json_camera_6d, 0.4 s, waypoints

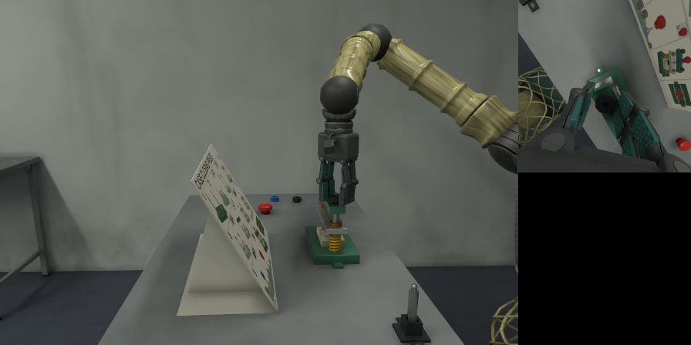R 184 52 975, 2 97 22, -73 -14 67, 42. Camera 439, -2 -97 -22
{"arm": {"position": [0.184, 0.052, 0.975], "rotation": [-0.685, 0.174, -0.707, -0.728, -0.143, 0.670], "gripper": 0.042}}

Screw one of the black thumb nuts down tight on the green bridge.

{"arm": {"position": [0.183, 0.052, 0.974], "rotation": [0.100, 0.220, -0.970, -0.995, 0.037, -0.095], "gripper": 0.042}}
